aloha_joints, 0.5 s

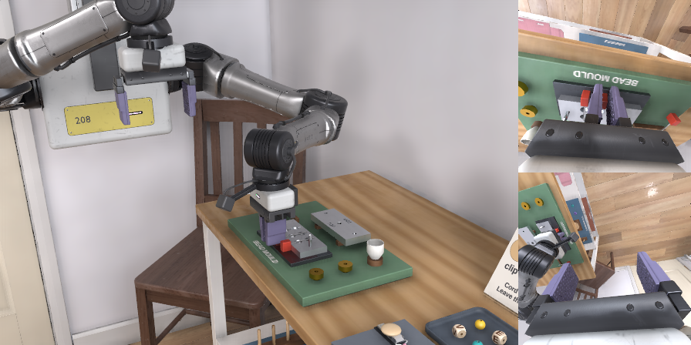R joints 100 2 -72 59 -90 111 -121, 592 24 324, 0 0 -100, 0 -100 0, 94. L joints 70 40 -73 92 75 -94 -39, 568 223 50, 0 0 -100, -100 -3 0, 11. Torso joints 324. Camera 1488 -138 527, -89 33 -33, 36 93 -5
[1.227, 0.693, -1.277, 1.602, 1.307, -1.644, -0.679, 0.12, 1.753, 0.038, -1.254, 1.035, -1.575, 1.941, -2.116, 1.00, 0.324]

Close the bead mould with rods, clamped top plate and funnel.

[1.225, 0.694, -1.277, 1.602, 1.307, -1.641, -0.681, 0.28, 1.753, 0.039, -1.254, 1.036, -1.575, 1.941, -2.116, 1.00, 0.324]
